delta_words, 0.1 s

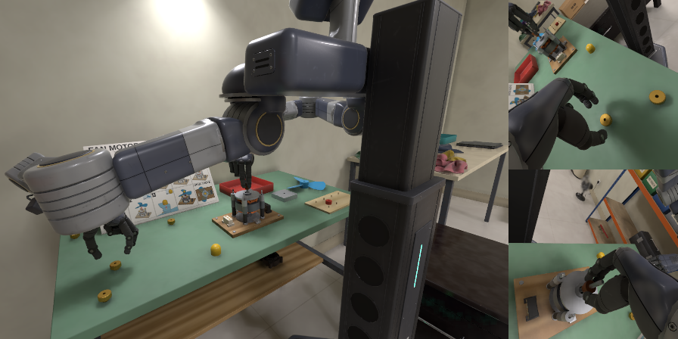R -29 250 766, 0 100 -2, -11 -2 -99, 15, tips 14 30 124, 24 59 126, 6 60 126, -11 43 56, -22 42 51. L -352 335 516, 0 100 0, -91 0 -42, 47, tips 15 -16 125, 24 -78 126, 7 -78 125, -10 -40 66, -21 -39 59. Base. Camera 388, 0 26 97, 100 2 0

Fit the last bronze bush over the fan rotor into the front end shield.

R left 1 down 14 away 1 tipaway 0 close 15t501512497i499494498m500494497r500500500l500500501 L right 0 close 1t500500500i500500500m499500500r499500500l500500500 B500500500
